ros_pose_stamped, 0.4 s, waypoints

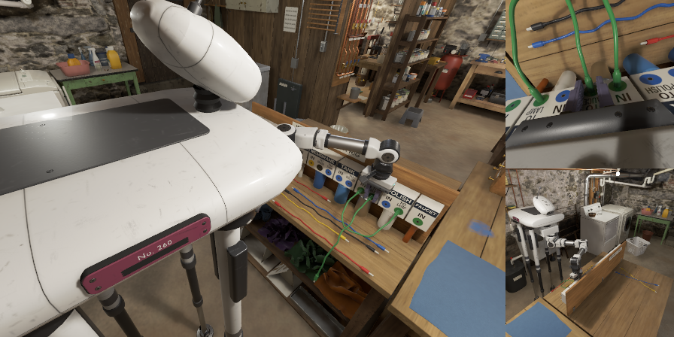R 776 -159 1003, 12 0 -99, -6 100 -1, 24. Base. Camera -38 -396 1625, 52 62 -59, 79 -62 4
pose: {position: {x: 0.7758, y: -0.1592, z: 1.0025}, orientation: {x: -0.028, y: 0.998, z: -0.001, w: 0.060}}
gripper: {position: 0.0242}
base: {forward: 0.0000, left: 0.0000, turn_left: 0.000}

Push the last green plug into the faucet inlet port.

pose: {position: {x: 0.7654, y: -0.1592, z: 1.0601}, orientation: {x: -0.028, y: 0.998, z: -0.003, w: 0.049}}
